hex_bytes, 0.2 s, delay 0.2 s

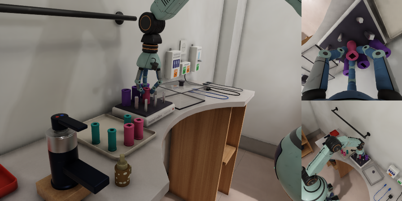R -6 241 819, -4 100 3, -96 -5 28, 26, tips 0 -20 147, 19 11 146, -18 11 146. Base. Camera 350, 1 33 94, 100 -4 0

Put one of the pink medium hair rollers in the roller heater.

800800800800800800E908007518458C387986B74288086C800800800
